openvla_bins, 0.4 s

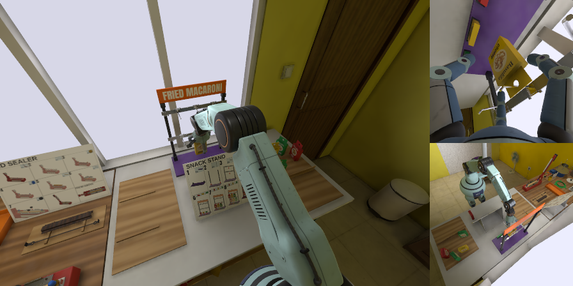R -81 1 932, -7 40 91, -33 -87 36, 100, tips 0 -59 147, 50 28 147, -50 28 147. Base. Camera 1578, 0 -75 -66

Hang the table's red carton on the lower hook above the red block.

145 122 62 126 121 150 181 128 128 128 128 128 128 128 128 128 128 128 128
